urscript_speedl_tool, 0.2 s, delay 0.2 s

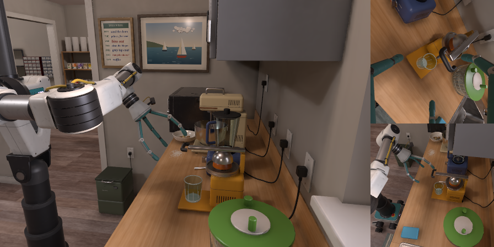R -63 334 871, 63 77 -10, 24 -32 -92, 144, tips 0 -78 200, 68 39 200, -67 39 200. Camera 571, 0 27 96, 100 0 0

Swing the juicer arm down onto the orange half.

speedl(in_tool([0.000, 0.000, 0.000, 0.00, 0.00, 0.00]), a=5)
rq_move(45)
set_thumb([0.000, 0.000, 0.000])
set_index([0.000, 0.000, 0.000])
set_middle([0.000, 0.000, 0.000])
